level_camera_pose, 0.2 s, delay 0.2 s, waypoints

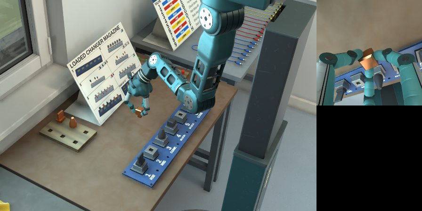R -20 1160 1391, 2 100 -5, 100 -1 3, 25, tips 0 -22 151, 16 9 150, -19 11 151. Base. Camera 1264, 3 63 77, 100 -5 0
R495790598502600495600499503025t500500500i500500500m500500500 B500500500

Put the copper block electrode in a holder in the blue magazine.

R522789607501600501600499501011t500515493i486491492m519485488
